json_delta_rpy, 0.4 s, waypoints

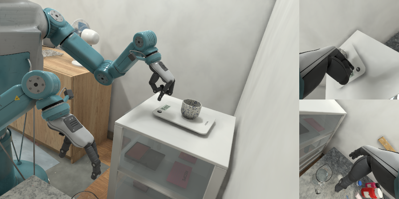R 563 -67 774, 0 0 -100, 100 0 0, 96, tips 15 -12 123, 21 106 124, 4 106 125. L 633 285 875, 0 0 -100, -100 -2 0, 0, tips 21 -44 80, 18 -46 124, 6 -44 74. Camera 863 -399 1167, -34 86 -39, 89 42 16

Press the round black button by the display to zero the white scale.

{"right": {"position": {"x": 0.2, "y": 0.1, "z": 0.1}}, "left": {"position": {"x": -46.6, "y": -0.4, "z": 68.0}, "rotation": {"roll": -0.2, "pitch": 0.4, "yaw": -0.2}, "thumb": {"thumb_x": 0.2, "thumb_y": -0.7, "thumb_z": -0.3}, "index": {"index_x": 0.0, "index_y": -2.1, "index_z": 1.0}, "middle": {"middle_x": 0.0, "middle_y": 0.0, "middle_z": -0.1}}}
